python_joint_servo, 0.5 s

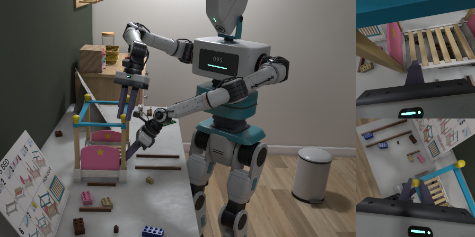R joints 111 22 -109 78 -82 68 42, 618 -103 280, 34 7 -94, 21 -98 0, 26. L joints 83 -1 -117 65 72 -29 -144, 589 -141 69, 41 -46 -79, -74 -67 0, 0. Torso joints 385. Base. Camera 1603 900 772, -75 -57 -33, -62 78 6
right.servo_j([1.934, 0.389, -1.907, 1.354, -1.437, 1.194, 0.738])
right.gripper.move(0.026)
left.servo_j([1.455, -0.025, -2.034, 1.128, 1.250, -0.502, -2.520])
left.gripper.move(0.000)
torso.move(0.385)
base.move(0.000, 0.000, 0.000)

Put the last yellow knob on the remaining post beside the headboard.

right.servo_j([1.917, 0.390, -1.916, 1.362, -1.454, 1.174, 0.749])
right.gripper.move(0.036)
left.servo_j([1.454, -0.026, -2.033, 1.123, 1.255, -0.501, -2.527])
